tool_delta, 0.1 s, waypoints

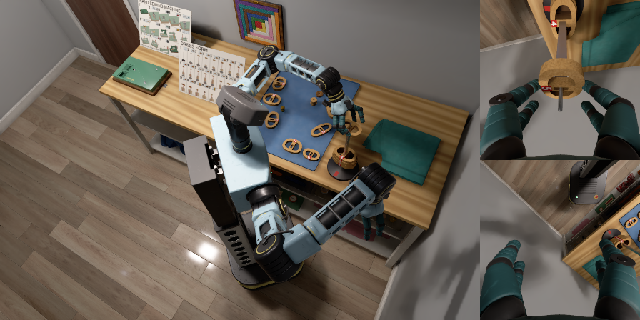R 204 1013 384, 0 100 0, -25 0 97, 112, tips 19 -66 131, 19 66 131, -19 66 131, -19 -66 131. L 253 1162 803, 40 81 -44, 71 3 70, 57, tips 19 38 130, 19 -34 131, -19 -42 131, -19 43 131. Base. Camera 1504, -14 85 51, 99 16 0

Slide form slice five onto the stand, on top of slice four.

R500500500500500500500 L546501563500500500485t500490499i500518497m500500500r500500500 B500500500
